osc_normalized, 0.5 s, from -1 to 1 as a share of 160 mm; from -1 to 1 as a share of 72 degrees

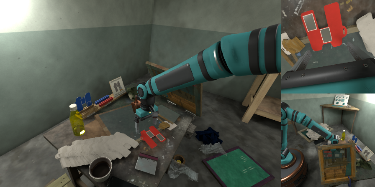R 730 -114 30, -8 2 -100, 18 98 0, 110. Camera 395 325 569, 57 -64 -52, -72 -69 6

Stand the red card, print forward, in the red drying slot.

[0.000, 0.010, -0.066, 0.001, 0.001, 0.014, -1.00]
